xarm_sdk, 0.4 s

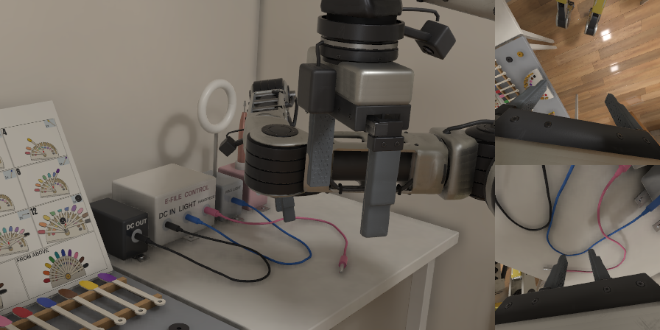R 227 -547 78, -19 1 -98, -5 -100 0, 40. L 399 62 338, 0 0 -100, 0 100 0, 110. Base. Camera 658 614 555, -28 -91 -31, -96 28 5
right.set_servo_cartesian([226.8, -546.9, 77.7, 179.9, 11.0, -3.1])
right.set_gripper_position(309)
left.set_servo_cartesian([398.9, 62.4, 337.8, -179.9, 0.0, -179.9])
left.set_gripper_position(850)
base.move(0.0, 0.0, 0.0)

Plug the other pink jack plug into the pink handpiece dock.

right.set_servo_cartesian([199.1, -517.5, 76.0, 179.8, 10.9, -46.2])
left.set_servo_cartesian([399.0, 62.4, 338.0, -179.9, 0.0, -179.9])
